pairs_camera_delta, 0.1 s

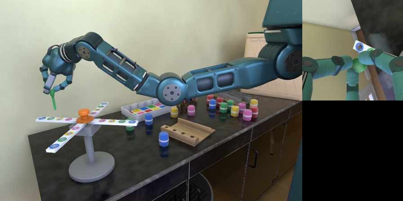R -351 -45 676, -55 68 49, 74 67 -10, 14, tips 0 -9 147, 16 9 151, -15 9 151. Base. Camera 475, -4 -95 -32

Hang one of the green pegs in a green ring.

position x=-10 y=+3 z=-12 rotation rx=+0.0 ry=-0.9 rz=-0.3 grip=-14 thumb thumb_x=+0 thumb_y=+0 thumb_z=+0 index index_x=-13 index_y=-7 index_z=-7 middle middle_x=+14 middle_y=-8 middle_z=-8 | base forward=+0 left=+0 turn_left=+0.0
